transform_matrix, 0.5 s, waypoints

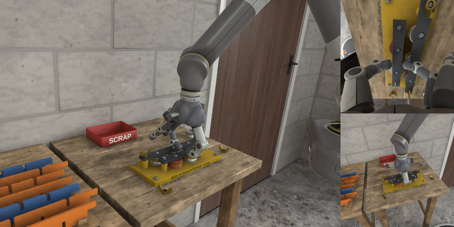R 516 94 54, 2 -1 -100, 91 -42 3, 25, tips 0 -26 158, 30 124 158, 0 23 160, -30 125 157. Base. Camera 271 875 436, 34 -89 -30, -92 -38 7
matrix: 0.422 0.907 0.022 0.516 0.907 -0.421 -0.014 0.094 -0.003 0.026 -1.000 0.054; gripper: 0.025; thumb: 0.000 -0.026 0.158; index: 0.030 0.124 0.158; middle: 0.000 0.023 0.160; ring: -0.030 0.125 0.157
base: 0.000 0.000 0.000

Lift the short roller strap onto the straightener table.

matrix: 0.420 0.907 0.023 0.516 0.908 -0.420 -0.015 0.093 -0.004 0.028 -1.000 0.051; gripper: 0.017; thumb: 0.000 -0.022 0.158; index: 0.030 0.125 0.157; middle: 0.000 0.019 0.160; ring: -0.030 0.125 0.156
